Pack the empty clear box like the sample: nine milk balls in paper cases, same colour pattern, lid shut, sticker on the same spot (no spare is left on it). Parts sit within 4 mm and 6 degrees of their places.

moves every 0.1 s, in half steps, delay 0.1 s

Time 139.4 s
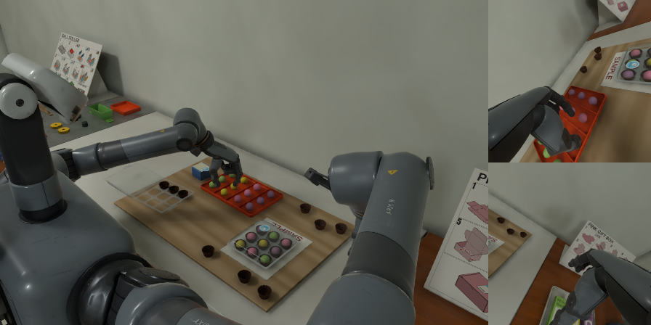C529 R559626398500600500580500559096t517487622i529606623m506607625r482607621e512581298 L491666517500600499404499471020t516479624i526428625m506456575r487460566e383640493

L602502481
L603502479500502500500
L602500481500502500500
L603500482501502499500
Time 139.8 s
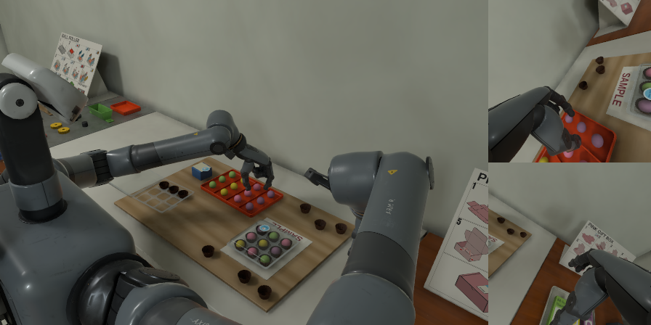C529 R559626398500600500580500559096t517487622i529606623m506607625r482607621e512581298 L514666513499600499404499473020t516479624i526428625m506456575r487460566e405640493

L603502482
L602510481500502497500
L596518481
L575524485501502499500
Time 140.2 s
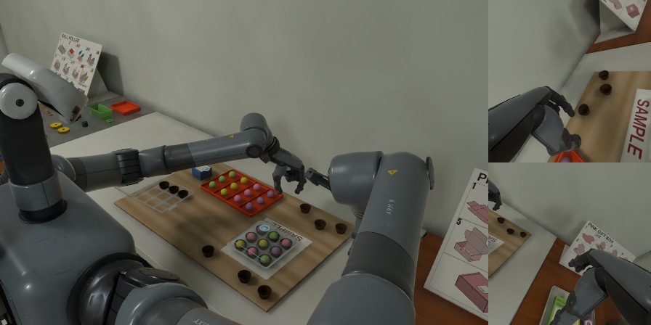C529 R559626398500600500580500559096t517487622i529606623m506607625r482607621e512581298 L536668508499600499403499474020t516479624i526428625m506456575r487460566e426636486

L551524492
L527518499
L511510500
L503504500
